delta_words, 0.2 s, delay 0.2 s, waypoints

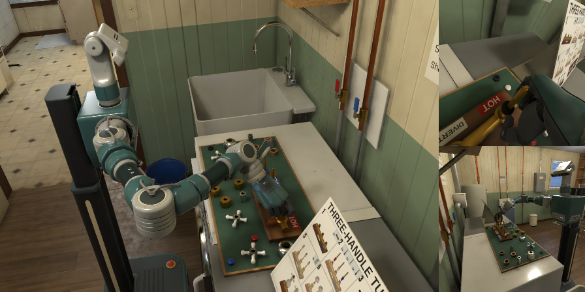R 137 812 852, 20 97 16, 60 1 -80, 19, tips 17 23 106, 17 71 108, 6 43 72, -10 41 61, -21 39 57. Base. Camera 903, -4 55 83, 100 6 0

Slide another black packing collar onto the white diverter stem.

R up 20 tipaway 0 open 1t500500500i500500500m500500501r500500502l500500502 B500499500
